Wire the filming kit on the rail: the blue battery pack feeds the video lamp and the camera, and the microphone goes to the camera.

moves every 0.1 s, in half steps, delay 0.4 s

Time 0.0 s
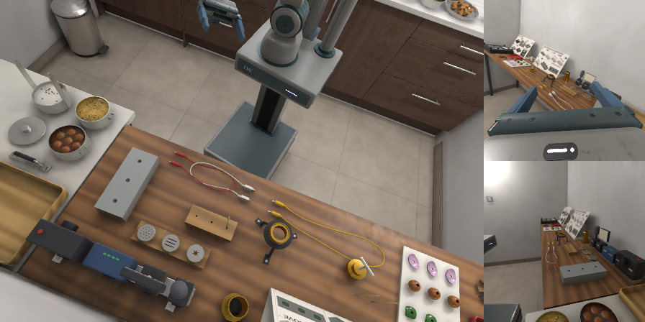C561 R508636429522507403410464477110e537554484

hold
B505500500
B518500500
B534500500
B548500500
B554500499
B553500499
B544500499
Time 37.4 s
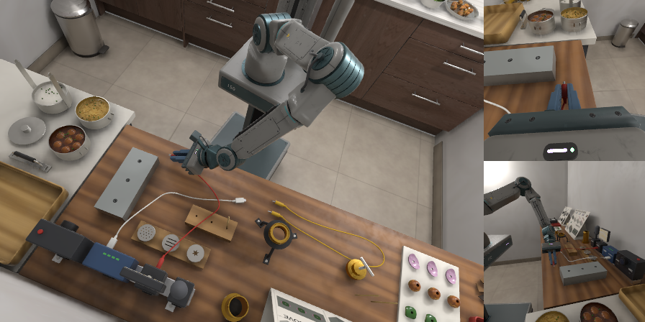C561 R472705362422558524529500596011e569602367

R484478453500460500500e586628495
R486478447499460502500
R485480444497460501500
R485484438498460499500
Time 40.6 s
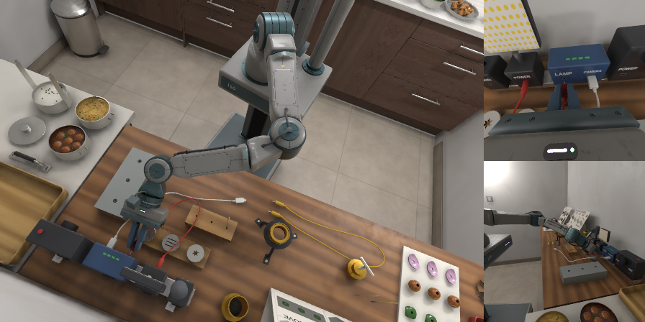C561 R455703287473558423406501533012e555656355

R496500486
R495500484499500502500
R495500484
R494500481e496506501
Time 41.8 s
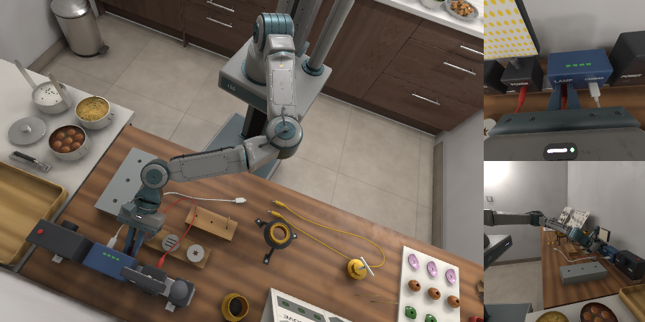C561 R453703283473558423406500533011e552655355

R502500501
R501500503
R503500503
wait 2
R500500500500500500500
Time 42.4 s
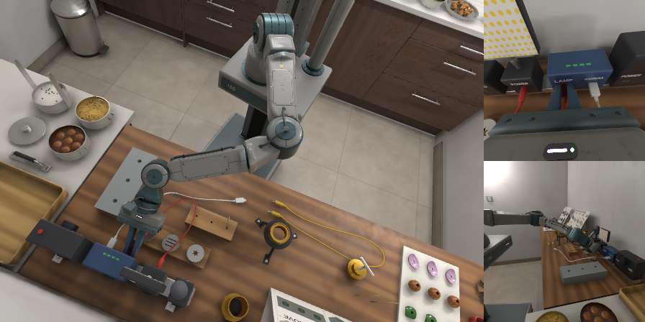C561 R453703283473558423406500533011e552655355

hold
hold
hold
R500500500500500500511
hold
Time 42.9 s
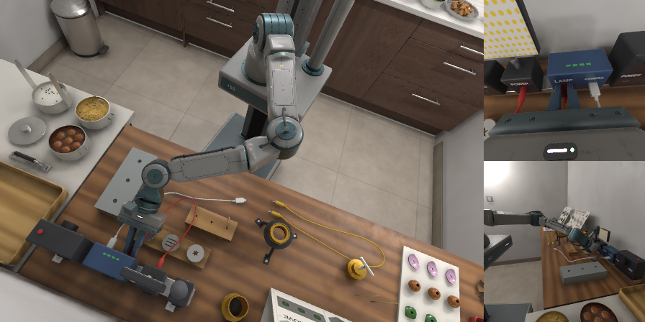C561 R453703283472557423406500534011e553655355

hold
hold
R503490505
R506472515
R511446525e520468498
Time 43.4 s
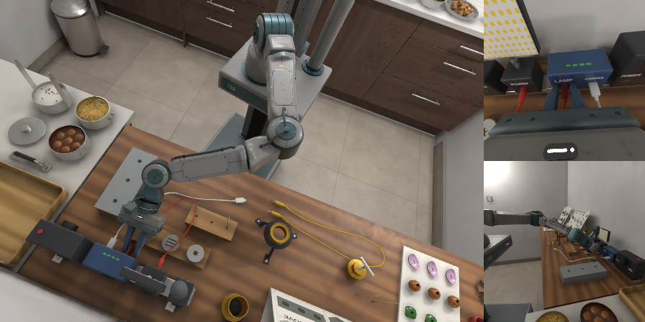C561 R454703283472557423406500534022e553655355

R513422536501498498500e522456499
R523416539501492498500
R537434540500480500500e519464500
R552464534500468500514e510478501
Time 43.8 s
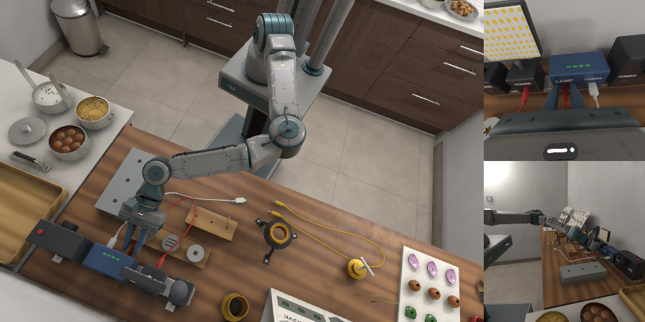C561 R454700285472557423406500534022e554654355

R556486527500462500500e500492500
R556500523500460500500e498502499
R556506523500460500500e494500500
R556508523502460501500e492484499
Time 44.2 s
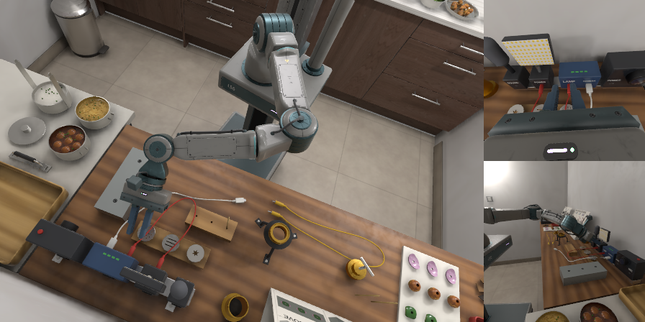C561 R460685293479557421403500525022e558645355

R556508523501460498500e487464500
R555506525501460498500e481462500
R557508525500460500500e485464501
R557506525502460501500e487466502
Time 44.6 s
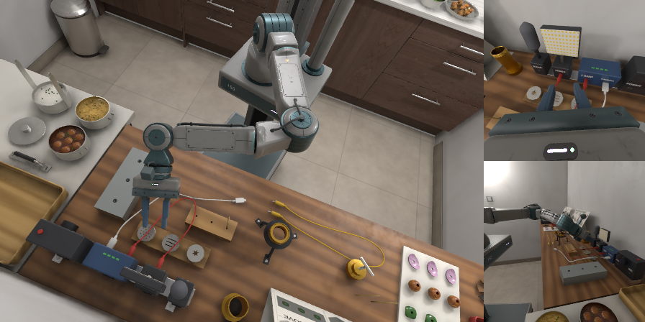C561 R472685298501557418400499498036e559644355

R557506525500460500500e482466503
R554506526500460500500e484468503
R554506526500460500500e484470503
R554506526502460501500e484474503
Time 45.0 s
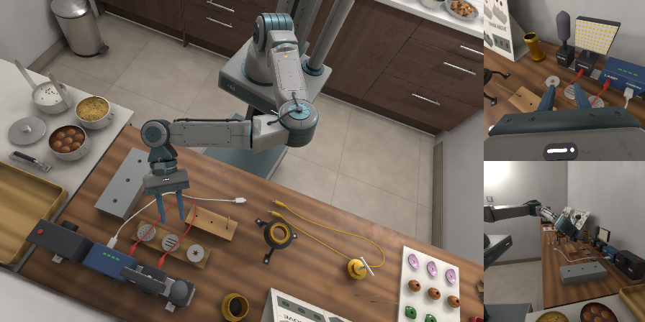C561 R483686303523558422404499471036e556637355

R554506526503460499500e491478503
R552506528502460501500e492478504
R553508530500460500500e492478504
R554508528500460500500e494478504
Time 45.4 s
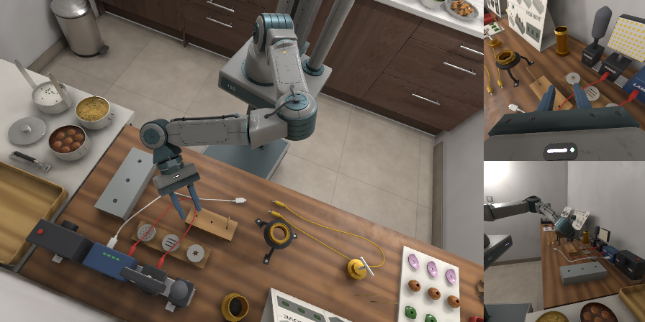C561 R494687308543558431416499446036e554630355

R552512528500462500500e494480504
R551516530502462501500e499484504
R551522532502462501500e501490503
R551530530502460501500e497492501
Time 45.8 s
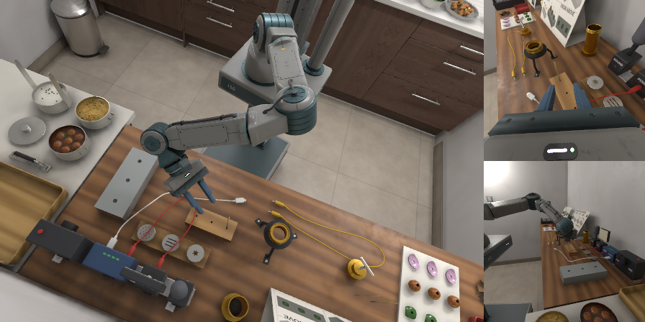C561 R505689314561558446434499425036e552626356

R551540530500460500500e493490502
R549550531500460500500e489490503
R548562533500462500500e485502499
R546564528502464501500e484504499
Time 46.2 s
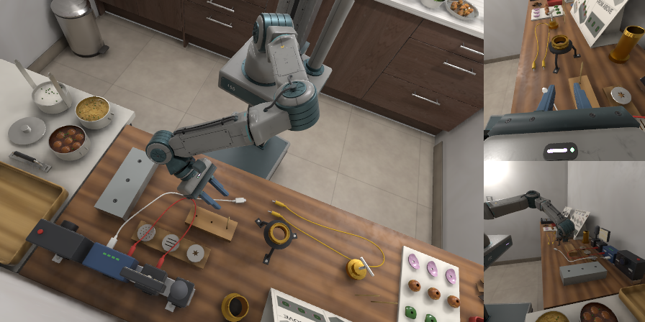C561 R516693320573559465456500410036e552622357

R537554523502470501500e485502499
R524538516500480500500e487500500
R511518510500490500500
hold
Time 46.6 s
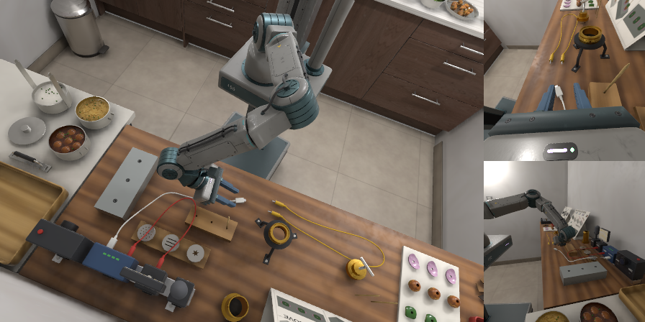C561 R526704327580559486482500402036e550621357

R500500500
hold
R498502499499500502494
R501504498e493494502
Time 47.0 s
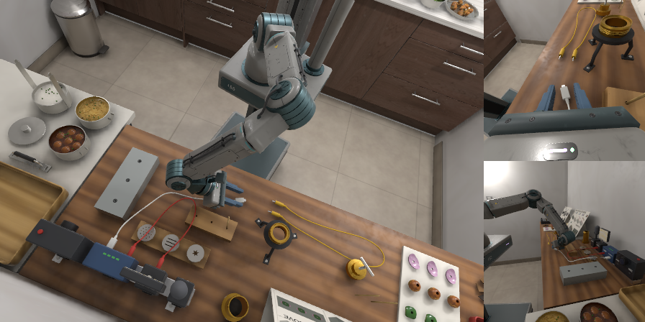C561 R530710329581558496495500400036e548622357

R503508499500502500500e489492503
R502510501e489492503
R500512500e489498501
R501510498e492502499
R500510500e496504499
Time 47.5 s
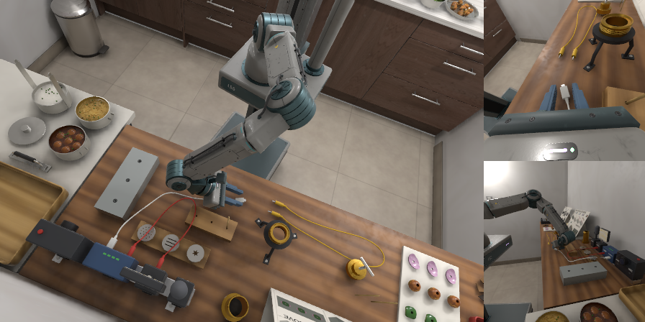C561 R530711329581559496495500400030e548621357

R500510500
R500508500
R500508500
R500500500
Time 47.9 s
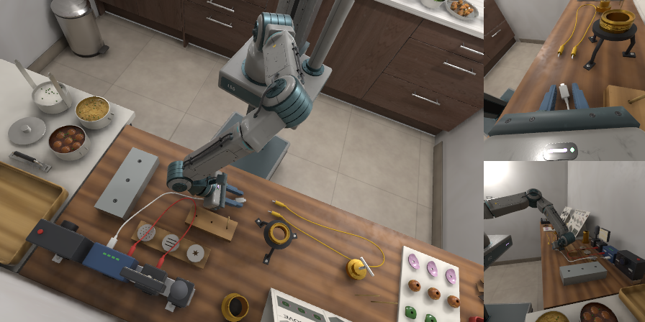C561 R531713329581559496494500400030e545621357

hold
hold
hold
hold
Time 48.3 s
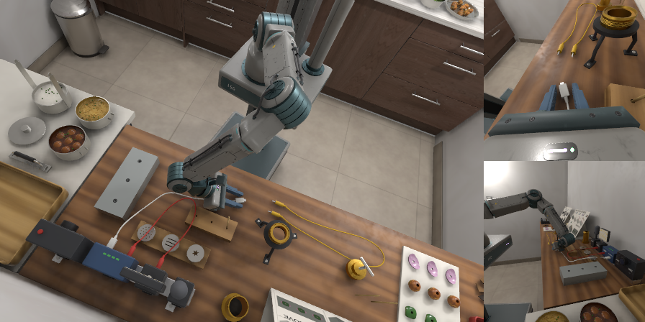C561 R531714329581559496494500400030e545622357

hold
R500500500500500500488
hold
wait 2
R500500500499500502491
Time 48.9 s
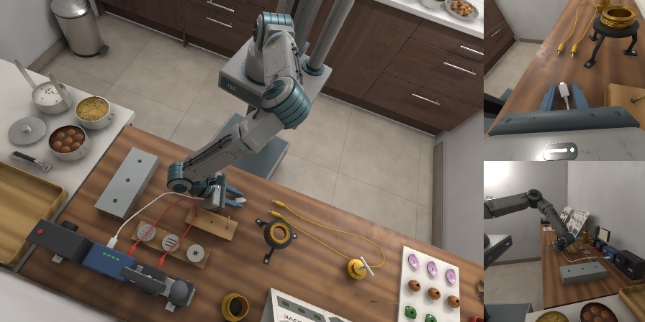C561 R531714329581559495494500400030e545621357

R500500500499500502491
R500500500500500500492
R500500500500500500492
R500500500500500500492
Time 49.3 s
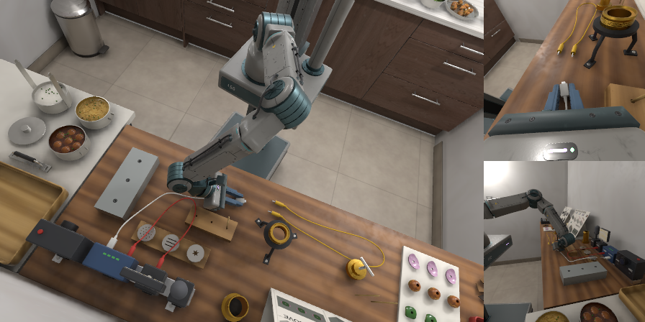C561 R531714329581559495494500400018e545621357

hold
hold
hold
hold
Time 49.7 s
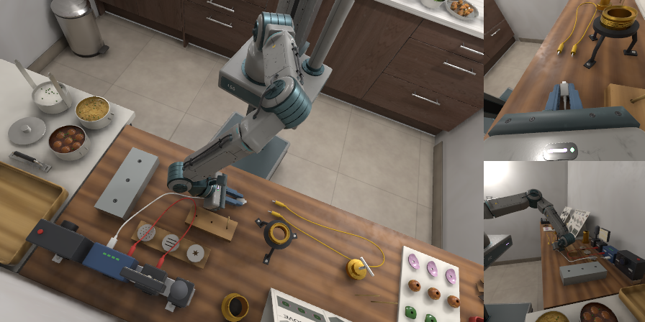C561 R531714329580559495494500400016e545621357

hold
R492478497500506500500
R485452495500514500500e484450516
R470424490500524500500e472424527
R456414486500530500500e471422530
R443428481500536500500e475442525
R435452479500538500500e473466518
R428474476501540498500e469486511
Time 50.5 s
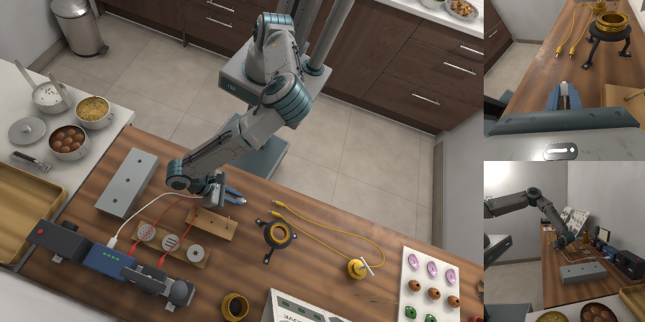C561 R529710328580559492490500401016e544617358

R422486474501540498500
R420496474500540500500
R420498476499540502500
R420498476499542502500
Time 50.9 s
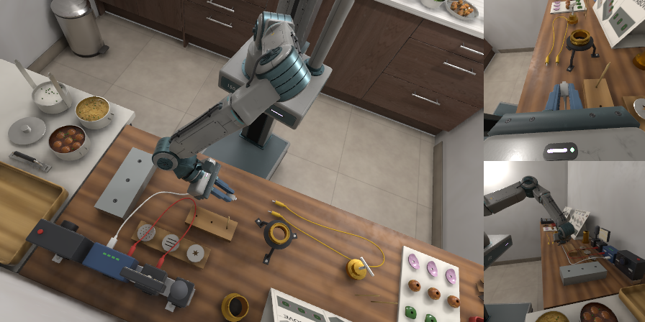C561 R519696325576559473466500406016e538605364

R420498476500542500500e475504504
R419500477500540500500e478508501
R419500477500540500500
R417498477500540500500
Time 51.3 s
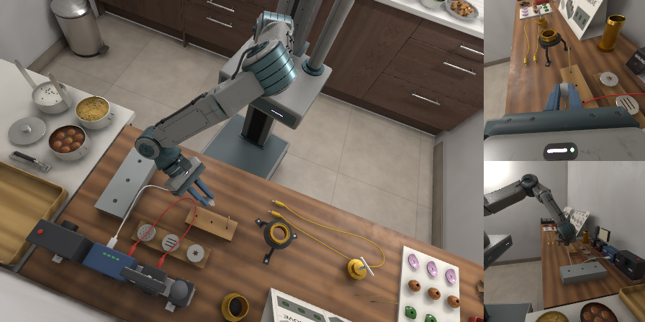C561 R502694320565559453441500419016e531604365

R416498479500540500500
R416500479499540502500
R416500479499542502500e489506501
R418498479500542500500e492508499
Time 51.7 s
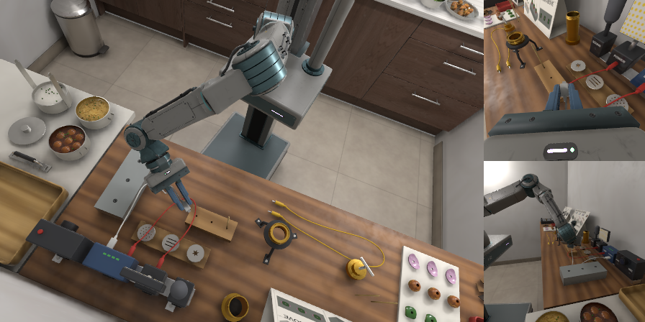C561 R486694315550559436421501439016e525605366

R418500481500540500500e492508499
R415500482499540502500e492508499
R415500482499540502500e492510499
R418498481500542500500e492510499
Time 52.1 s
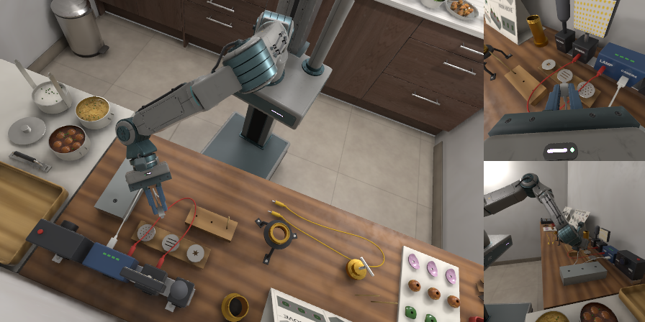C561 R471694311532559426408500460016e521606367

R418498481500542500500e492512497
R417500483500540500500e493516496
R416506485501540503500
R423520485501538503500
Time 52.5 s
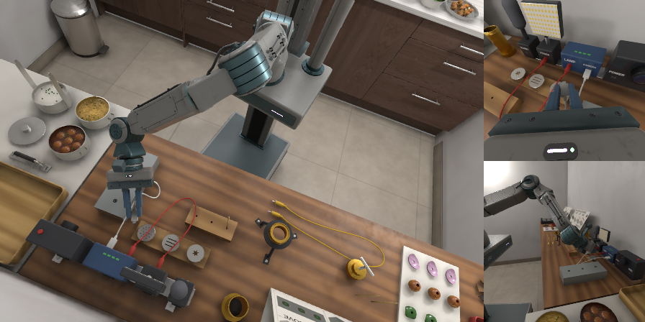C561 R452693306507559420400500491016e518608367

R435536485500532500500
R460546487500520500500
R482544490
R497528495
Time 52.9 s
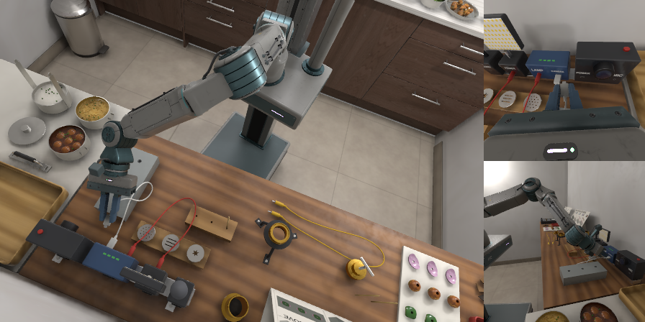C561 R437693303488559420401501516016e516611366

hold
hold
hold
R501500498
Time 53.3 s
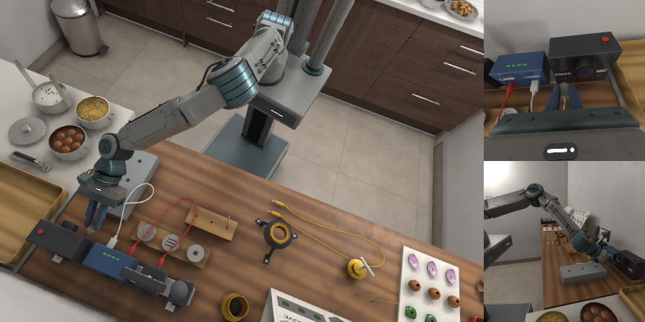C561 R425701300472559424406500534016e513618365

R498498493
R497498489
R497498489e501510496
R497500491
R497500491
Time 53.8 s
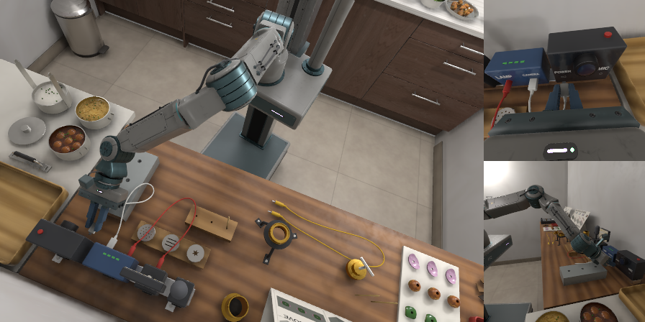C561 R425703300472559424406500534016e513620365

R496500492
R497500491
R496500488
R496500486
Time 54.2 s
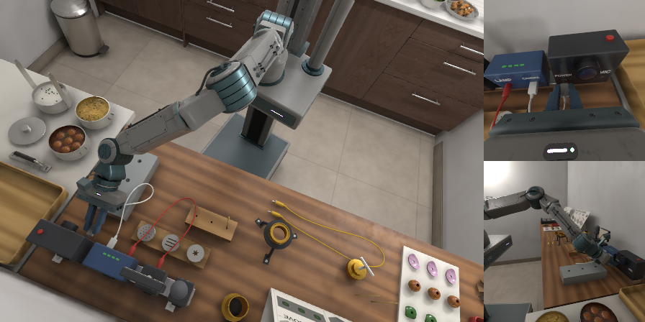C561 R425703298473559424406500534016e513621364

R495500484
R495500484
R494500481
R492500479
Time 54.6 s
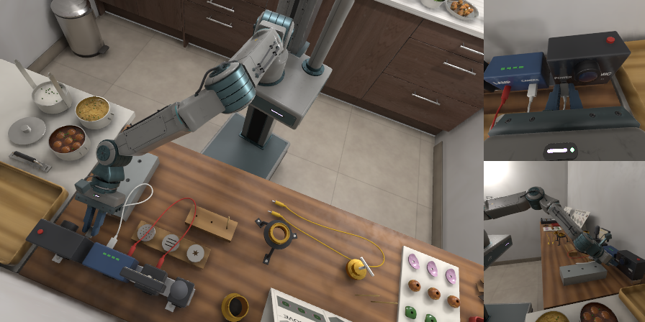C561 R424703297473560425406500534016e512622364

R494500481
R501500498
hold
hold
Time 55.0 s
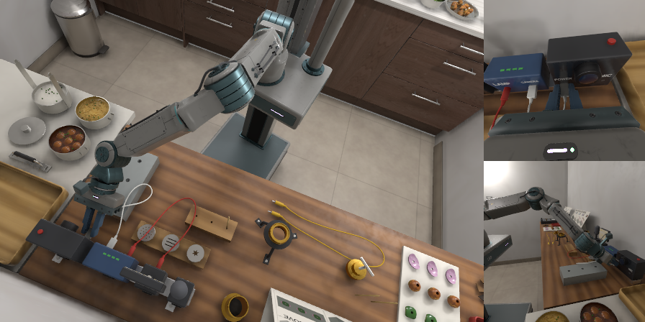C561 R424703295473560425406500534016e511622365

hold
hold
hold
R503500499
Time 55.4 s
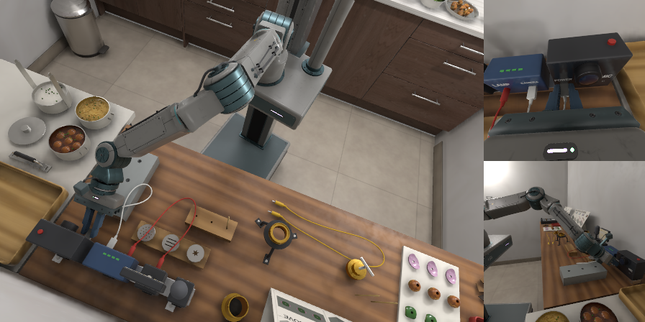C561 R424703295472560425406500535016e512622365

R502500501
hold
hold
R504500501500498500511
hold
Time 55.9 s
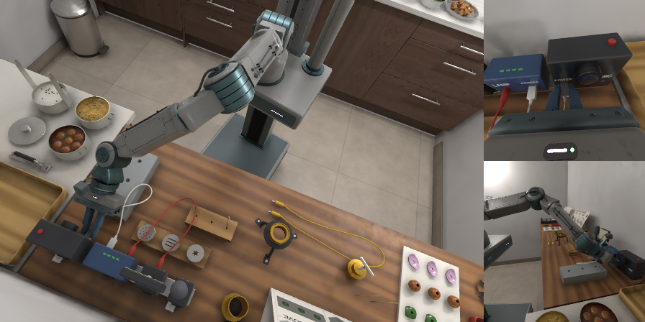C561 R424703295472559424406500535016e512622365

hold
hold
R500488506
R504468518
